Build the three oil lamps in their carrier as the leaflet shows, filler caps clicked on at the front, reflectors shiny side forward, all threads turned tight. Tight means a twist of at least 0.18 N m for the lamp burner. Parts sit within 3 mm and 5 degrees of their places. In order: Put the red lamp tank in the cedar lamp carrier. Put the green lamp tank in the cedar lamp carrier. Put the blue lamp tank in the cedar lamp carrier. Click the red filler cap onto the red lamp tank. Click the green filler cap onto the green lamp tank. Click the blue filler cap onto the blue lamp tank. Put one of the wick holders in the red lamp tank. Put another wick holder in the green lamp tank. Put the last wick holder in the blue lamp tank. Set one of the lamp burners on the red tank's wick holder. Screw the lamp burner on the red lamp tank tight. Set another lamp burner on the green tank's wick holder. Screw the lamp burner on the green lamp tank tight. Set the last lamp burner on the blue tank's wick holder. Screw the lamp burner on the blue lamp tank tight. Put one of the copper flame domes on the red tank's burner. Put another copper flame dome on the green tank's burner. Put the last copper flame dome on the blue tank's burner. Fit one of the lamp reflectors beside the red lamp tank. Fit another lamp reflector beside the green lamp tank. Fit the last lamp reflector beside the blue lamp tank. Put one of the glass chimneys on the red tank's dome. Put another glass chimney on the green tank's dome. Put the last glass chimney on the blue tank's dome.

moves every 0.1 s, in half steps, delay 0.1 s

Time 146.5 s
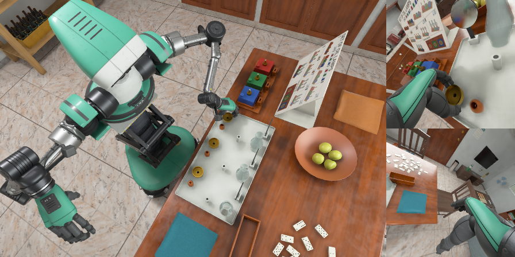C562 R404663274500600500552500415096t515488623i521606624m504606625r487607622l472604602e337680299 L519764406500600500404500473051t515490625i524423626m506424626r490460566l479461560e505697481

Li500506500
Lt500496500i500502500m500504499
Lt501488499i499502499m500506498r500500498l500500498
L500498500t501483498i499504499m500508498r500500497
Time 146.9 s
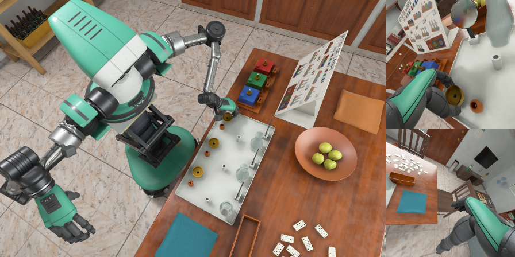C562 R404663274500600500552500415096t515488623i521606624m504606625r487607622l472604602e337680299 L519764406500600500404500473050t515490625i524426626m506425625r490460566l479461560e505697481

L500496500t501486499i499506499l501500497
L500490500t501486499i499508499m500508499r500500497
L501472502r500500497l501500498
L502452503498498501500t500486498m500508498r500500497l500500498
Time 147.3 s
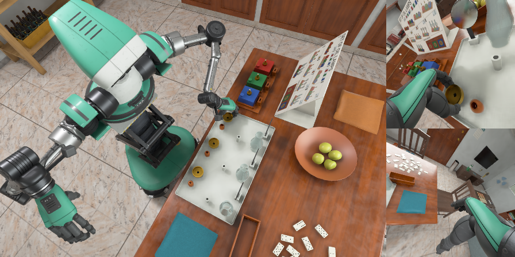C562 R404663274500600500552500415096t515488623i521606624m504606625r487607622l472604602e337680299 L519763406500600500404500473048t515488625i524425626m506425625r490460563l479460557e505697481

L509424511500492500500
L518408524500484500500i500507499m500507498r500500497l500500498
L533410545500470500500
L547426567500458500500r500499497l500499498
